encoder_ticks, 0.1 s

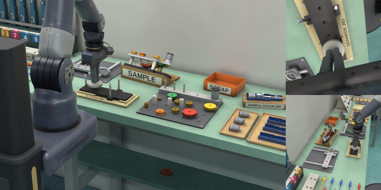R joints -8 25 114 0 41 98, 383 46 62, 1 1 -100, -100 0 -1, 7. Torso joints 561. Base. Camera -1055 -851 782, 82 39 -42, 44 -90 1
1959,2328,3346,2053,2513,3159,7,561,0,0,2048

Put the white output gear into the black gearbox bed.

1959,2341,3343,2053,2504,3158,0,561,0,0,2048
